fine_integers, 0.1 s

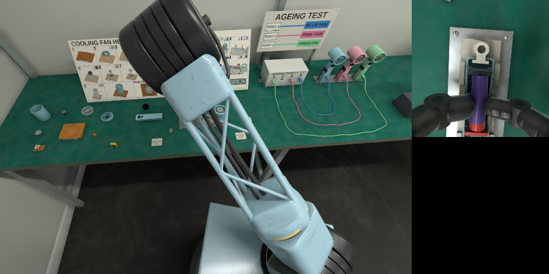R 615 374 46, -4 17 -99, 96 28 1, 10, tips 0 -19 158, 30 100 174, 0 14 161, -30 106 171. Camera 9 216 796, 54 10 -83, 18 -98 0
61531,37447,4554,-17997,-24047,-1665,997,0,-1910,15813,3034,10023,17365,0,1416,16060,-3034,10629,17130

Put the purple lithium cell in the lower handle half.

61516,37454,4515,-17986,-24041,-1679,0,0,-1810,15813,3034,10015,17371,0,1216,15960,-3034,10779,17080
